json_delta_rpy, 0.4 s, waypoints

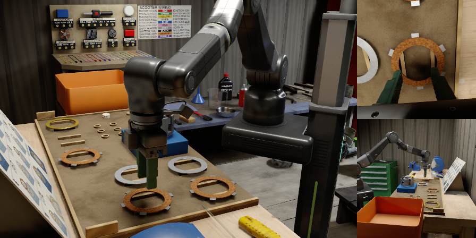R 144 680 957, 0 0 -100, -77 63 0, 45. Base. Camera -251 1359 1357, 41 -86 -32, -90 -43 2

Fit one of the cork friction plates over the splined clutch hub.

{"arm": {"position": {"x": -1.3, "y": 0.9, "z": -10.5}}}
